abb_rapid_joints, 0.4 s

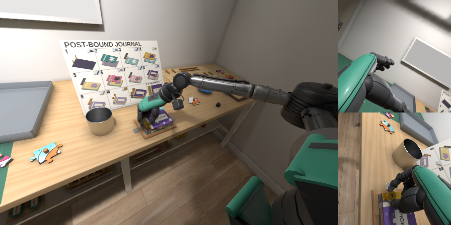R joints 106 78 -100 112 104 -49 -28, 499 -248 55, -2 0 -100, 57 82 -1, 2, tips 5 35 125, 25 59 125, 6 45 69, -10 42 62, -21 40 56. L joints -10 12 70 140 104 -57 26, 364 393 286, 69 -71 -14, -69 -60 -41, 96, tips 15 12 123, 21 -106 124, 4 -106 125, -13 -107 122, -28 -104 102. Torso joints 153. Base. Head -37 29. Camera 181 -54 440, 56 -52 -64, -58 -80 15
T_ROB_R: MoveAbsJ [105.8,78.0,-99.9,112.1,104.4,-49.0,-28.2], vmax, fine, tool0;
T_ROB_R: g_MoveTo 1.8;
T_ROB_R: Set_thumb [5.1,35.3,124.5];
T_ROB_R: Set_index [24.9,59.1,125.3];
T_ROB_R: Set_middle [6.4,45.1,69.0];
T_ROB_R: Set_ring [-10.0,41.5,61.9];
T_ROB_R: Set_little [-21.3,40.2,55.5];
T_ROB_L: MoveAbsJ [-10.0,12.0,70.0,140.3,103.9,-56.6,25.8], vmax, fine, tool0;
T_ROB_L: g_MoveTo 96.0;
T_ROB_L: Set_thumb [15.0,12.0,123.1];
T_ROB_L: Set_index [21.1,-105.6,124.2];
T_ROB_L: Set_middle [4.0,-106.2,125.3];
T_ROB_L: Set_ring [-12.6,-106.9,121.5];
T_ROB_L: Set_little [-28.1,-104.4,102.2];
Set_torso [152.9];
Set_base [0.0,0.0,0.0];
Set_head [-36.7,29.1];

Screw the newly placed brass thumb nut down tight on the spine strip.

T_ROB_R: MoveAbsJ [105.8,78.0,-100.0,112.2,104.3,-48.9,-28.1], vmax, fine, tool0;
T_ROB_R: g_MoveTo 0.6;
T_ROB_R: Set_thumb [18.1,46.4,119.5];
T_ROB_R: Set_index [17.7,49.0,120.0];
T_ROB_R: Set_middle [6.4,45.0,68.2];
T_ROB_R: Set_ring [-10.1,41.5,61.6];
T_ROB_R: Set_little [-21.3,40.3,55.1];
Set_base [0.0,0.1,0.0];
